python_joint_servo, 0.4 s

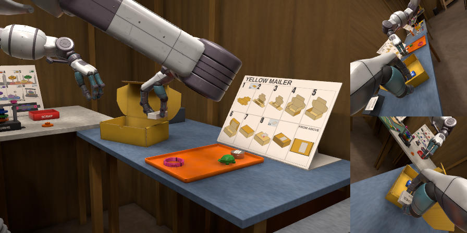R joints 58 47 -52 105 82 -66 -52, 628 -138 131, 16 -1 -99, -1 100 -1, 35, tips 22 29 153, 29 84 155, 6 85 154. L joints 81 62 -81 104 115 -48 -67, 619 195 173, 11 -17 -98, -1 98 -17, 20, tips 21 -38 153, 30 -78 154, 6 -78 154. Torso joints 529. Base. Camera -427 -907 362, 83 53 -19, 54 -84 0
right.servo_j([1.008, 0.825, -0.907, 1.835, 1.431, -1.150, -0.903])
right.gripper.move(0.035)
right.move_thumb(0.022, 0.029, 0.153)
right.move_index(0.029, 0.084, 0.155)
right.move_middle(0.006, 0.085, 0.154)
left.servo_j([1.407, 1.077, -1.419, 1.817, 2.005, -0.831, -1.171])
left.gripper.move(0.020)
left.move_thumb(0.021, -0.038, 0.153)
left.move_index(0.030, -0.078, 0.154)
left.move_middle(0.006, -0.078, 0.154)
torso.move(0.529)
base.move(0.000, 0.000, 0.000)

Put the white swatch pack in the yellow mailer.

right.servo_j([1.022, 0.695, -0.962, 1.806, 1.306, -1.125, -0.804])
right.gripper.move(0.020)
right.move_thumb(0.024, 0.041, 0.150)
right.move_index(0.029, 0.076, 0.153)
right.move_middle(0.006, 0.081, 0.153)
left.servo_j([1.408, 1.077, -1.418, 1.818, 2.005, -0.830, -1.170])
left.move_thumb(0.021, -0.038, 0.154)
left.move_index(0.030, -0.078, 0.155)
left.move_middle(0.006, -0.078, 0.155)
